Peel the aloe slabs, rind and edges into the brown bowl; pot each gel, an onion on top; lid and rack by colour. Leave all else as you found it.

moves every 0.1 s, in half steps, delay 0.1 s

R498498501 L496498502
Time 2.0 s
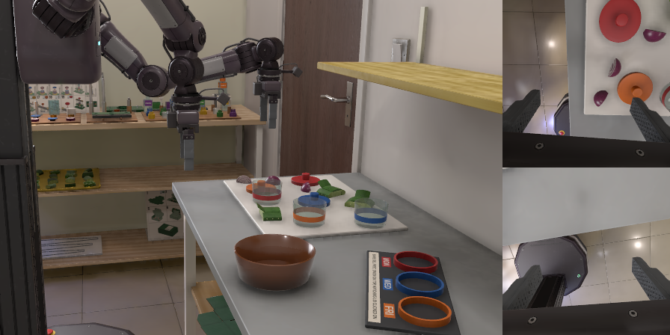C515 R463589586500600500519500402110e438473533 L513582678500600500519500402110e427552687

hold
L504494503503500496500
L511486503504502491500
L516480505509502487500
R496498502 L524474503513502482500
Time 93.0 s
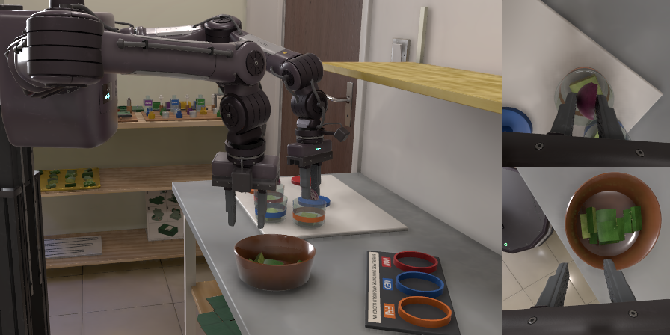C515 R499595499503598519598500482042e438515443 L537606579506600494429500429024e481516633

hold
hold
hold
hold
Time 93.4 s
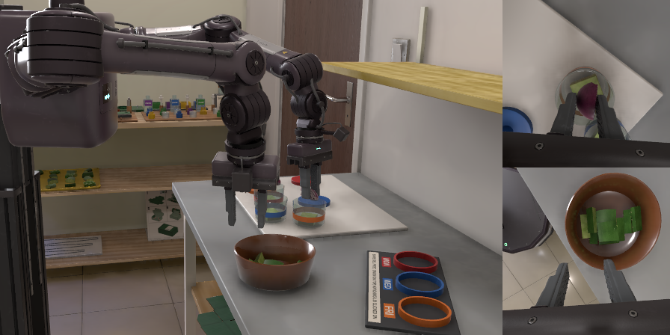C515 R499595499503598519598500482042e438515443 L537606579506600494429500429024e481516633

L497498504
hold
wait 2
L496514502
L497530504
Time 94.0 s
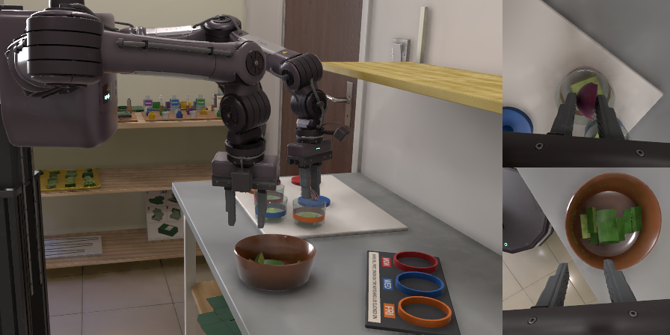C515 R499595499503598519598500482042e438515443 L537606579506600494429500429024e481517633

L497536504
L497536504
L496528502e503514492
L496520502500502500507e503506492
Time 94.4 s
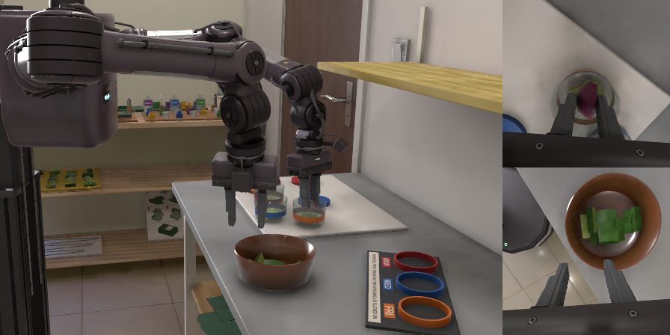C515 R499595499503598519598500482042e438515443 L537614579506600494429500429024e481521632

L498508501
L498502501
L496500502
L497500504
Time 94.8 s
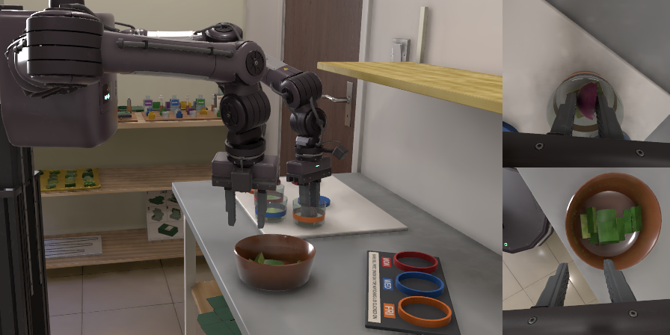C515 R499595499503598519598500482042e438515443 L537617579506600494429500430025e481521631

hold
hold
hold
hold
L496488502
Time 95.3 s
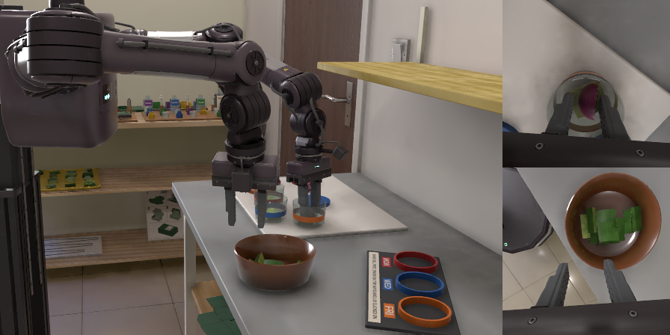C515 R499595499503598519598500482042e438515443 L537617579506600494429500430031e481521631

L496478502
L498460501
L496448506500498500509
L490444537500490500500
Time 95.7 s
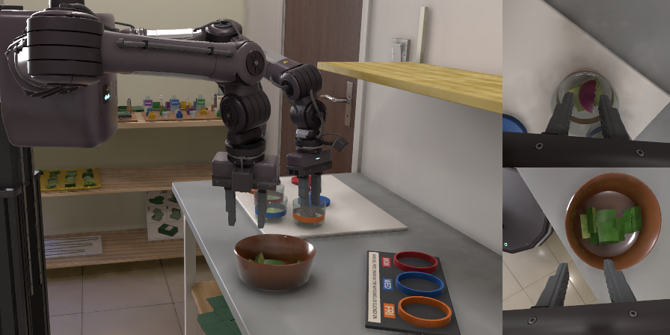C515 R499595499503598519598500482042e438515443 L537609580506600494429500429031e481517633

L482450570499482503500
L475468605500476504500e477484582
L470490625500470504500e468490591
L469504633500468504500
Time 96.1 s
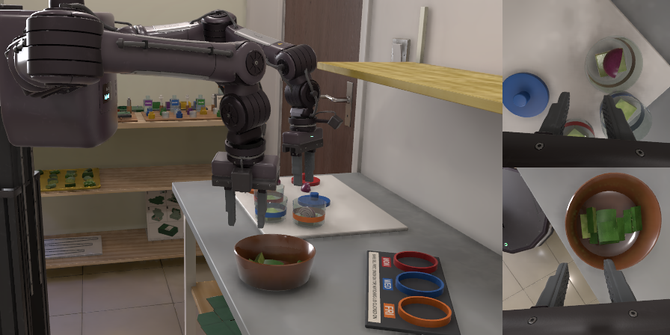C515 R499595499503598519598500482042e438515443 L533602597505600495440499420040e477514646

L468508631502466504500
L468510631502466504500
L466514632502468504500e451508570
L466518632502468504500e453508558
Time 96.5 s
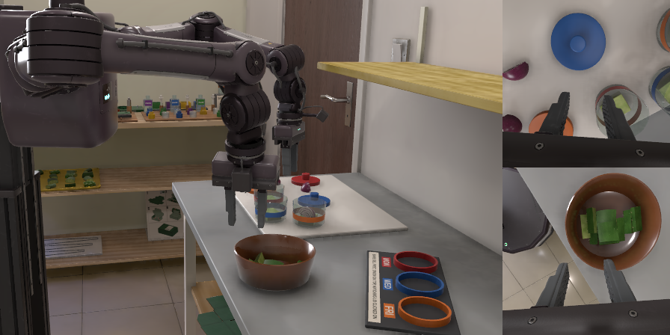C515 R499595499503598519598500482042e438515443 L525605630503600497466498406040e464515671

L469520628502468504500e454512550
L469524624504470503500e454516546
R498498501 L472524613504472503500e460514536
L479518582502478504500
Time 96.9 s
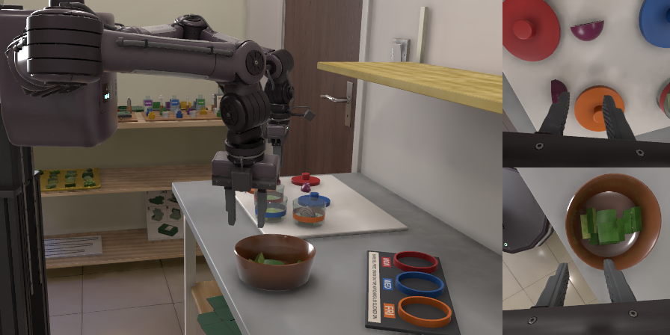C515 R499595499503598518598500482042e438515443 L519610657501600499489499401040e452518682

L488510551503486501500
L491504522
hold
L499498498500500500500
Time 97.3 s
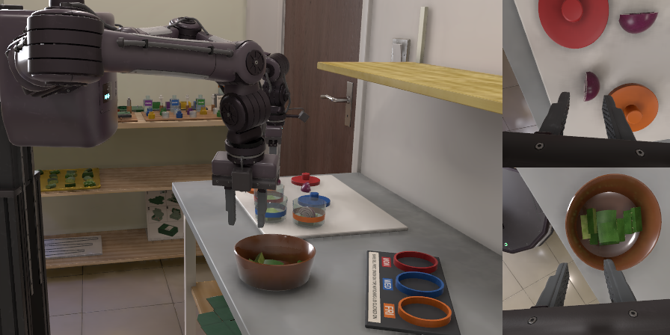C515 R499595500503598518598500482042e438515443 L517612664501600500495500400040e450519684

hold
hold
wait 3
L498498496
hold
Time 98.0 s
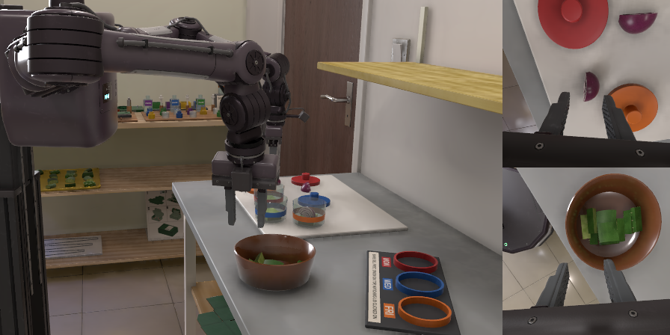C515 R499595499503598518598500482042e438515443 L518612664500600500495500400040e450519684

hold
hold
L498510501
L498522501
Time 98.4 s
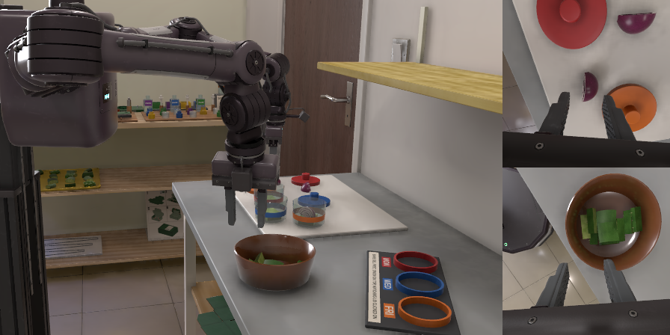C515 R499595499503598518598500482042e438515443 L518612663500600500495500400040e450519684

L498536501
L498544501
L498536501
L497522499500500500482
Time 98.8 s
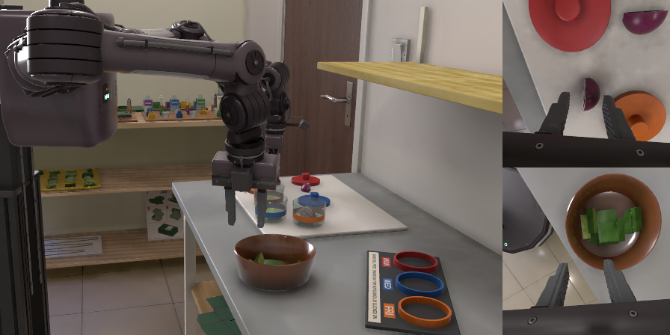C515 R499595499503598518598500482042e438515443 L518620664500600500495500400040e452522683

L497510499
L497502499
L497500499
hold
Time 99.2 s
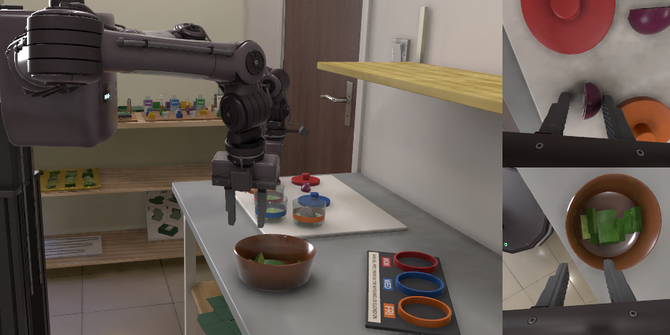C515 R499595499503598518598500482042e438515443 L518623663500600500495500400027e452523683

hold
hold
hold
L499484498
L498466492500502500500
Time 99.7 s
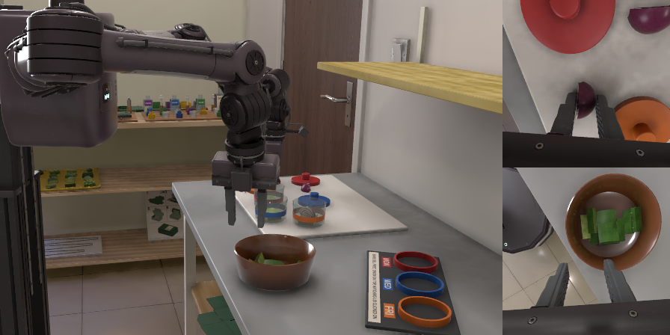C515 R499595499503598518598500482042e438515443 L518622663500600500495500400024e452523683

L496448466499510498500e501474497
L493438434497518499500
L493442407497526499500
L494454391499532498500
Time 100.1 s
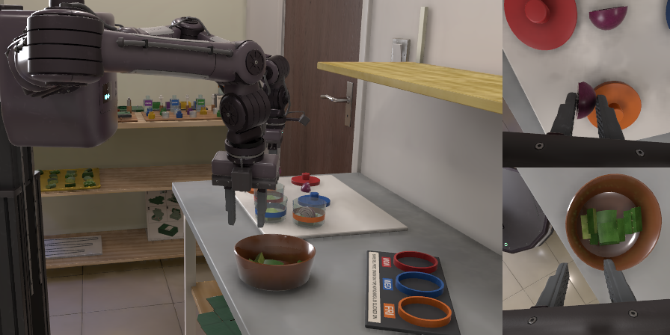C515 R499595500503598518598500482042e438515443 L517610650501600499482499402024e453517682

L492464383499532498500e539474462
L493472380496532497500e543468453
L493480380496534497500e545474448
L490488379498534496500e546486445
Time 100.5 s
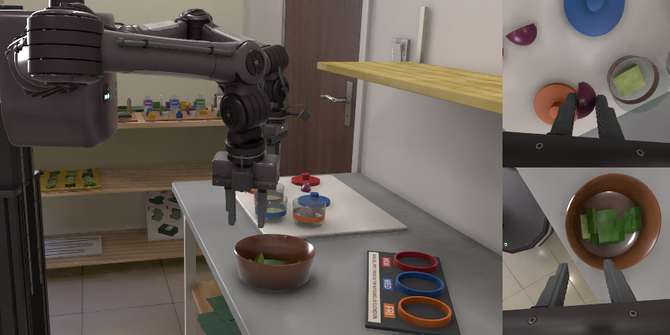C515 R499595499503598518598500482042e438515443 L516604627502600497461498408024e459513676

L492494378497532495500e548496440
L493500380497532495500e547496433
L493508389498532496500
L494512400498528496500
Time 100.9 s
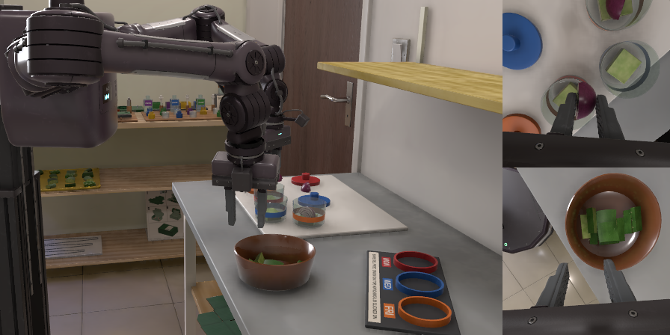C515 R499595499503598518598500482042e438515443 L514604598505600495437499423024e471510659

L495512428498520496500
L495510460498512496500
L496504484
hold
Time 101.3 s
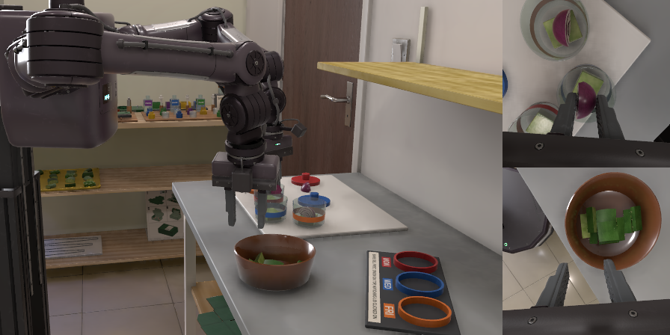C515 R499595499503598519598500482042e438515443 L514606586506600494429500430024e475512651

hold
hold
L498500501
hold
hold
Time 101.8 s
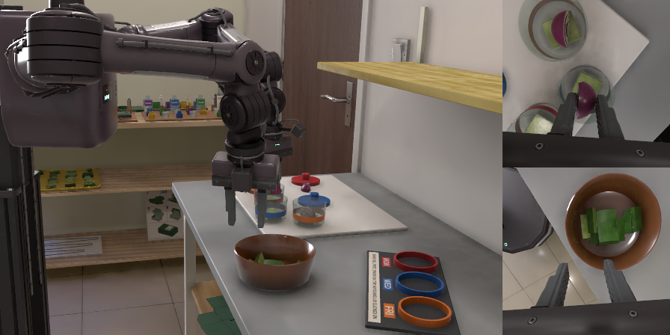C515 R499595499503598519598500482042e438515443 L514606586506600494429500430024e475512651

L498500505
hold
hold
L498498501
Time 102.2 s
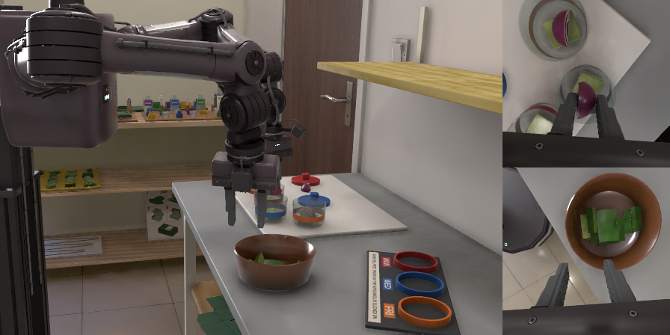C515 R499595499503598519598500482042e438515443 L514606587506600494429500429024e475512652

hold
L498506501
L498520501
L497532504
L499536503
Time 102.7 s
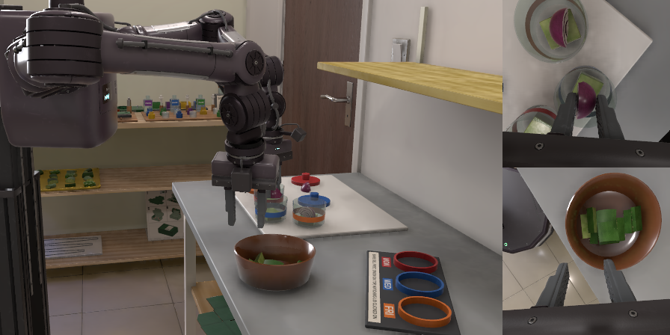C515 R499595499503598519598500482042e438515443 L514610587506600494429500429024e475513651

L498532501e505512493
L496522502
L496514502498500501508
hold
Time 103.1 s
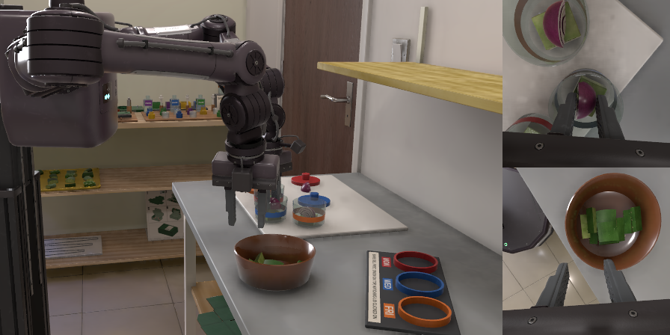C515 R499595499503598519598500482042e438515443 L514616587506600494429499430024e476517650

L499502503
hold
hold
hold
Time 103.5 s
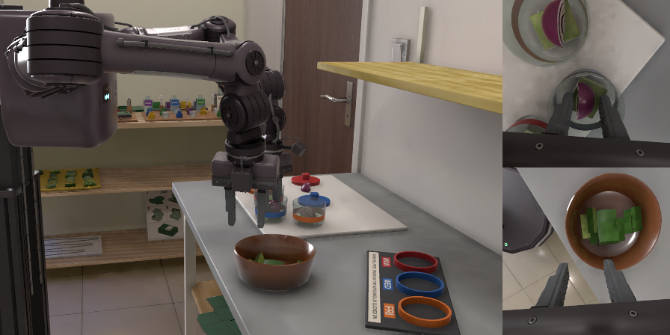C515 R499595499503598519598500482042e438515443 L514617587505600493429499430032e476517650

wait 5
L496496502
hold
hold
L499500503
L499498503
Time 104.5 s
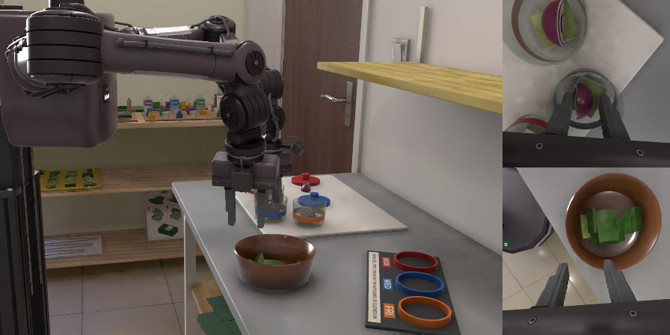C515 R499595499503598519598500482042e438515443 L514616587505600493429499430032e476517650

L498490501
L498478501
L496462502
L499448507499500498509
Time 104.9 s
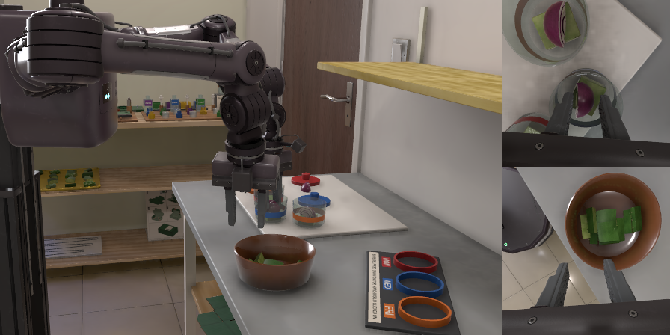C515 R499595499503598519598500482042e438515443 L514614587506600493429499430032e476516651

L510444533497508499500
L524450564495518498500e473472543
L537472594490528498500e463482559
L544494617488534499500e460498563
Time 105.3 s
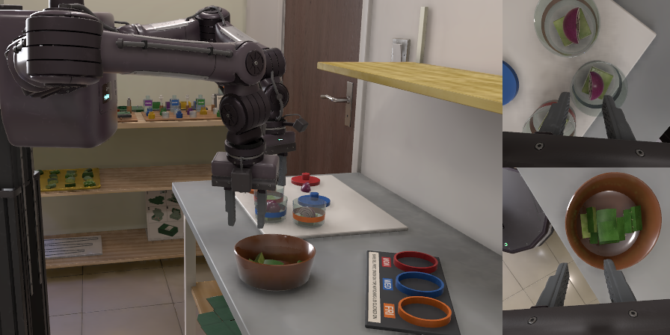C515 R499595499503598519598500482042e438515443 L518602596506599490423498437041e469509661

L548508624489536497500e467510550
L549514623488538495500e473510539
L547520622487538493500e481510525
L545522619489536492500e493514513
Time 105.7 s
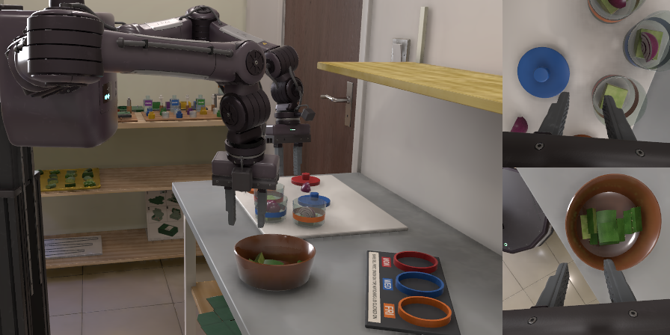C515 R499595499503598518598500482042e438515443 L529605623504598479408495461041e462511671

L545524614491534491500e507532501
L542526604491532491500e519540488
L528522578494524492500e518534486
L517514547496516493500
